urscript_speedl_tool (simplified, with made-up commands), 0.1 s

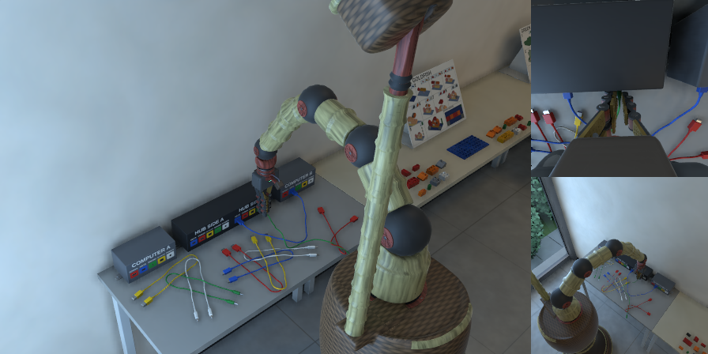R 31 1375 1601, 1 100 0, 76 0 65, 9. Base. Camera 1423, 2 61 79, 100 -3 0

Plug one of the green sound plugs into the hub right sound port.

speedl(in_tool([0.032, 0.000, -0.006, 0.00, 0.00, 0.00]), a=5)
rq_move(254)
set_base([0.000, 0.000, 0.00])
